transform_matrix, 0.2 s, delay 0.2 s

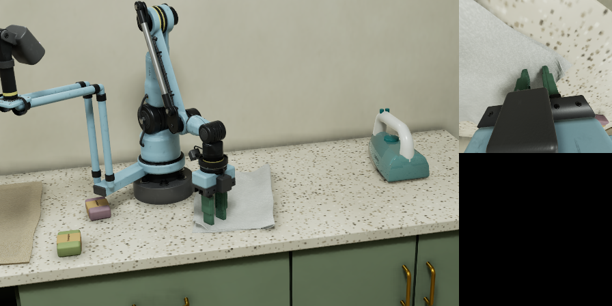R 216 -70 15, 0 -3 -100, -21 -98 3, 29. Camera 1200 -1375 844, -54 75 -38, 82 57 -4
matrix: 0.978 -0.207 -0.004 0.216 -0.207 -0.978 -0.026 -0.070 0.002 0.026 -1.000 0.015; gripper: 0.029

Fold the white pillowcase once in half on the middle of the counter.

matrix: 0.978 -0.207 -0.003 0.213 -0.207 -0.978 -0.027 -0.083 0.002 0.027 -1.000 0.014; gripper: 0.062
